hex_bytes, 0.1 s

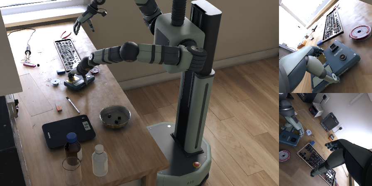R -275 942 1793, 0 100 0, -92 0 -39, 81, tips 13 -10 103, 18 89 104, 3 90 105, -11 90 102. L -291 1141 1607, 4 99 14, 80 5 -60, 81, tips 12 10 103, 18 -94 101, 3 -93 105, -10 -94 100. Camera 1166, 2 60 80, 100 -3 0

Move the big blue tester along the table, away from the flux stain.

8008008008008008000008008008008008008008008008008008008007FB80080E80080080011A800800800800800800800800800800800800
